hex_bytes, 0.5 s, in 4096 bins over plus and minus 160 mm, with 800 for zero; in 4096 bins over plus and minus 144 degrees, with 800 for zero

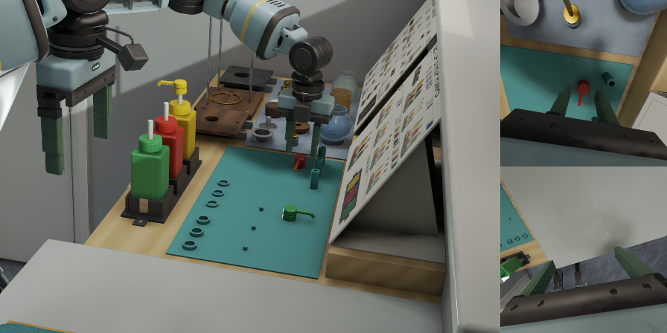R -187 408 894, 0 100 0, -30 0 -95, 110. L 154 675 1529, 0 100 0, 96 0 -28, 43. Base. Camera 717, 3 43 90, 100 -6 0

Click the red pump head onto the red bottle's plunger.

8008008008008008000007F98028EC800800800DD4800800800
